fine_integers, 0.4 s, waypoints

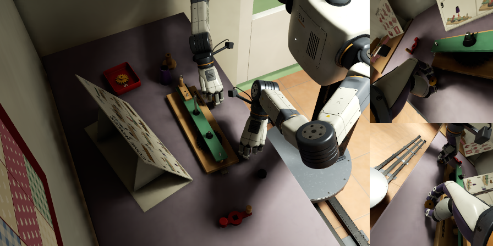R 422 -95 15, 0 0 -100, 9 100 0, 20, tips 15 27 124, 24 63 126, 6 61 125, -10 40 65, -21 39 58. L 422 158 16, 0 0 -100, -71 -70 0, 20, tips 15 -28 124, 24 -64 126, 6 -63 125, -10 -40 64, -21 -39 58. Base. Camera 866 853 1252, -19 -57 -80, -92 39 -6
42171,-9546,1498,-1481,-31368,11,1990,1465,2704,12425,2392,6259,12551,611,6129,12541,-960,4009,6474,-2111,3912,5843,42200,15842,1616,28979,-12078,-37,1991,1529,-2825,12439,2397,-6354,12569,649,-6277,12539,-978,-3992,6424,-2117,-3880,5798,0,0,0

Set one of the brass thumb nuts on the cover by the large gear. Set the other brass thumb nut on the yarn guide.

42207,-9516,2606,-1485,-31368,10,423,1672,4343,12032,2296,5370,12258,615,5427,12235,-957,4003,6065,-2022,3902,5448,42204,15837,2722,28980,-12078,-36,425,1666,-4528,11919,2215,-5243,12264,557,-5362,12222,-974,-3987,6044,-2000,-3979,5448,2,6,-1
